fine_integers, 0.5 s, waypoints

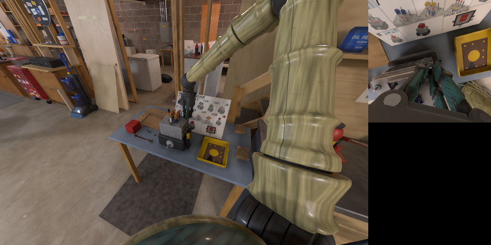R 684 -426 215, 0 0 -100, -100 -9 0, 12. Base. Head -32 38. Camera 123 -47 683, 67 -42 -62, -53 -85 0
68392,-42611,21490,23216,-21149,54,1228,0,0,0,-5599,6631

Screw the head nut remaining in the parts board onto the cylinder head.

67169,-42126,21519,12075,-29058,74,866,-9,2,2,-5574,6622
